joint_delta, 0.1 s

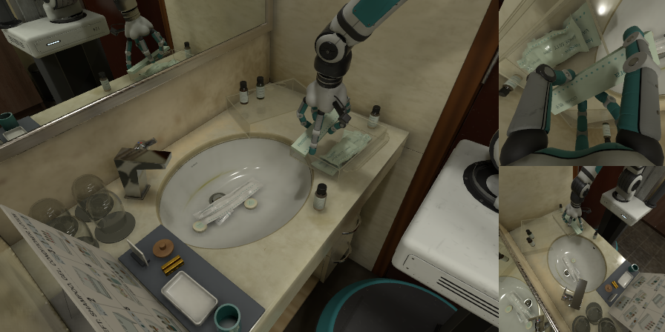R joints 7 11 130 -17 32 6, 476 -90 911, 11 -17 -98, 99 3 11, 46, tips 0 -30 147, 91 -30 145, 17 27 147, -18 26 147, -89 -29 145. Torso joints 643. Base. Camera 149 565 1416, 50 -54 -68, -76 -65 -4

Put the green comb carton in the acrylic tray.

R593472514581552376485t500513495i499501501m495490496r505491496l500500500 B500500500
